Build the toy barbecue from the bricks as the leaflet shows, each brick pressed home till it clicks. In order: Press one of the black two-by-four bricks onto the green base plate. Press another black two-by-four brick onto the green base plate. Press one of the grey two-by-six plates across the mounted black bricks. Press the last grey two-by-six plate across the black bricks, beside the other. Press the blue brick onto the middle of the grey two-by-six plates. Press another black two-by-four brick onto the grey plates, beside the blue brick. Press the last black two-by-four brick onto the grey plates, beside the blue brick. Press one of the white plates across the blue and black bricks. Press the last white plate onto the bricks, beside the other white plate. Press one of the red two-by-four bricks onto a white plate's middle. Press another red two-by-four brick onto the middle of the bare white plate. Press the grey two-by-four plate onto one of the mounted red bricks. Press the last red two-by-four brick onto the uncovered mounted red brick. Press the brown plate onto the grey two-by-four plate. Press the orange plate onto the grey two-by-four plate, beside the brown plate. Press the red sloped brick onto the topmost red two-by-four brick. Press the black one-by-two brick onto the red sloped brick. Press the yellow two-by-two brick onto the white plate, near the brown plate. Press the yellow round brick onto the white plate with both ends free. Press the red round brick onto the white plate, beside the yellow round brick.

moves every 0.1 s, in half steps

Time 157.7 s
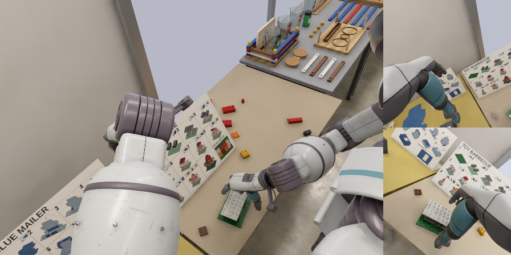C548 R513739376494600504413493549075t522493653i522622655m509555592e622729431 L449637352500600500577500436119t522514652i530370654m506370654e465618225

R567486484500494498500t500513500i500492500
R598492496500492498500t499510500i499492500e578486529
R611498519498490498500t499505500i499490500e607468552
R586502531498492498500t500505500i500495500e593464554
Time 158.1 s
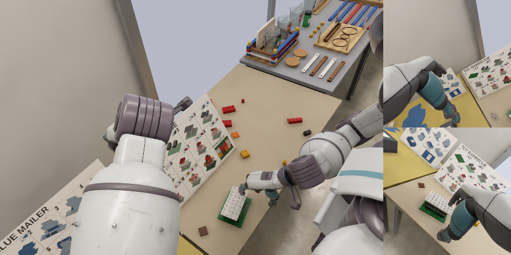C548 R530737375494600503410493544056t521506653i521611655m509555592e637726436 L449637352500600500577500436119t522514652i530370654m506370654e465618225

R541504520i500496500
R506502506t500507500i501495500m500500499
Rt499500500i500499500m500500501
Rt500504500i500496500m499500500
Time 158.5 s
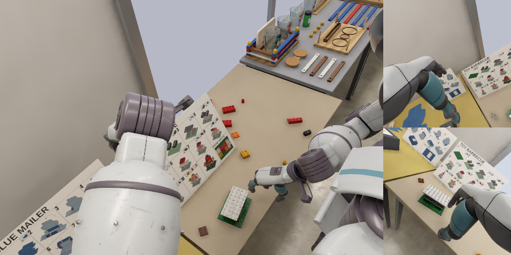C548 R535738378495600502410494542048t521511653i522605655m509555592e643723440 L449638352500600500577500436119t522514652i530370654m506370654e465618225

Rt500498500i500501500m500500501
Rt500499500
hold
hold
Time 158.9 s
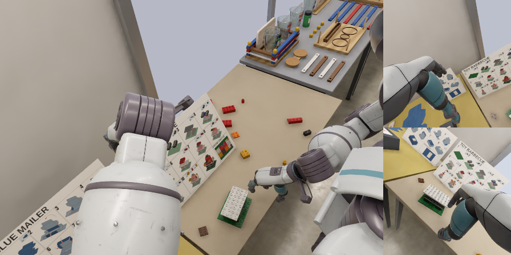C548 R536738378495600502410494542049t521510653i522606655m509555593e643723440 L450637352500600500577500436119t522514652i530370654m506370654e465618225

R498500500
hold
hold
hold
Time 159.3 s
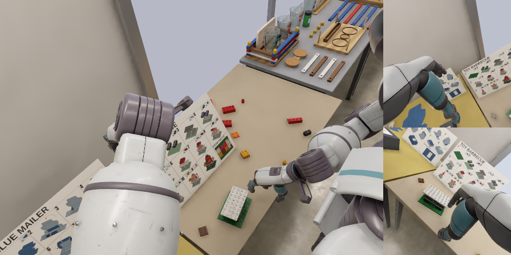C548 R535738378495600502410494542050t521510653i522606655m509555593e642723440 L449638352500600500577500436119t522514652i530370654m506370654e465618225

hold
R502502500
hold
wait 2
R500500498
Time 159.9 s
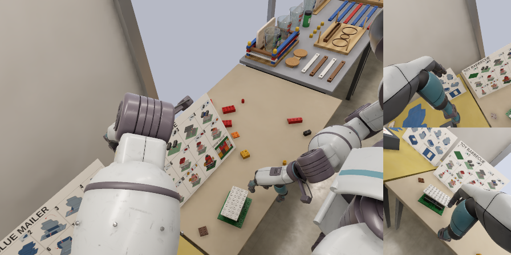C548 R536738378495600502410494542050t521510653i522606655m509555593e643723440 L449638352500600500577500436119t522514652i530370654m506370654e465618225

R502502498
R502502498
hold
hold
R500500498502498500500
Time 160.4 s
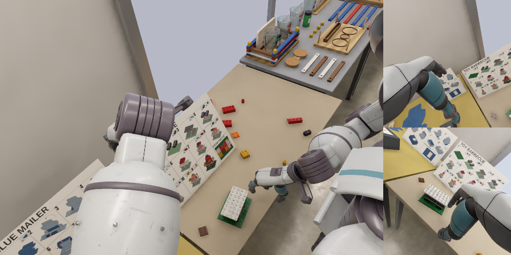C548 R536738377495600502410494542050t521510653i522606655m509555593e643723439 L449638352500600500577500436119t522514652i530370654m506370654e465618225

R502502498
R502502498500500500500
hold
hold
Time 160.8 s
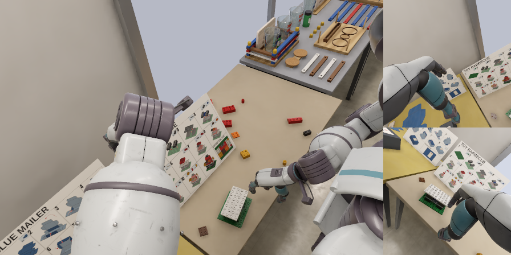C548 R536738377495600503409494542050t521510653i522606655m509555593e643723439 L449638352500600500577500436119t522514652i530370654m506370654e465618225

hold
R502502498
hold
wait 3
R502502498
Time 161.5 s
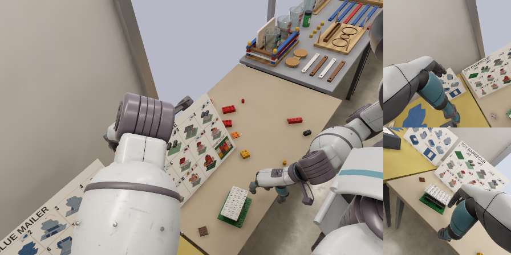C548 R537739377495600503409494542050t521510653i522606655m509555593e644723439 L449638352500600500577500436119t522514652i530370654m506370654e465618225

hold
hold
hold
R500500498
R502502498
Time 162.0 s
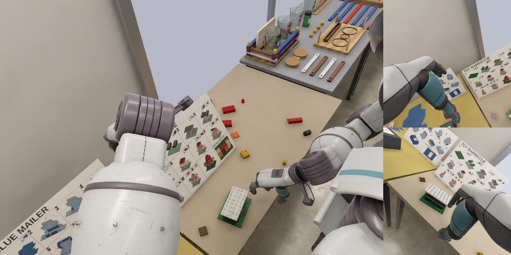C548 R537739376495600503409494542050t521510653i522606655m509555593e644723439 L449638352500600500577500436119t522514652i530370654m506370654e465618225

hold
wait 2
R500500498
R502502498
hold
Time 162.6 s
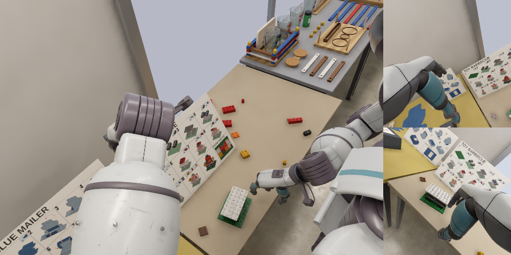C548 R537739376495600503409494542050t521510653i522606655m509555593e644724439 L449638352500600500577500436119t522514652i530370654m506370654e465618225

hold
hold
R500500498500498500500
R502502498
R502502498
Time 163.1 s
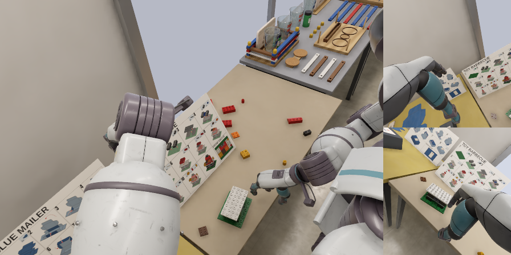C548 R537739376495600503409494541050t521510653i522606655m509555593e645723439 L449638352500600500577500436119t522514652i530370654m506370654e465618225

hold
hold
R500500498
R502500498
hold
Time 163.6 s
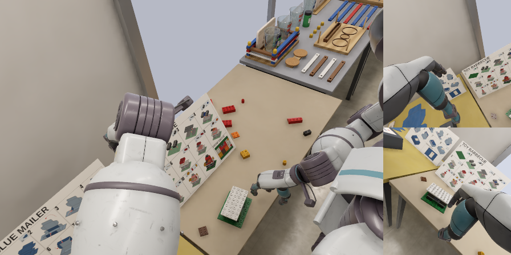C548 R538740375495600503409494541050t521510653i522606655m509555593e645724439 L449638352500600500577500436119t522514652i530370654m506370654e465618225

hold
hold
R502502498
R502502498502500498500
R502502498
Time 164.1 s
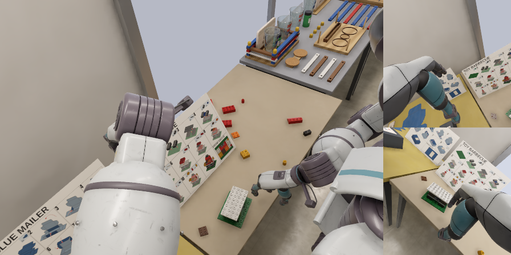C548 R538740375495600503409494541050t521510653i522606655m509555593e645724438 L449638352500600500577500436119t522514652i530370654m506370654e465618225

R500500498500500500500
hold
R500500500
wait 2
R502502498
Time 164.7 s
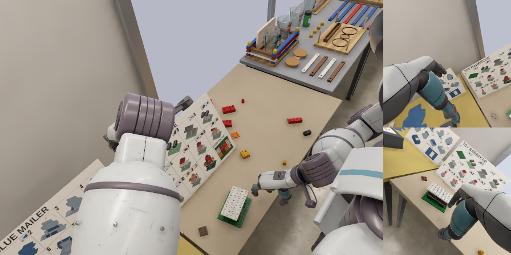C548 R538740375495600503409494541050t521510653i522606655m509555593e645724438 L449638352500600500577500436119t522514652i530370654m506370654e465618225

hold
hold
hold
R496500506
R489500515500498500500
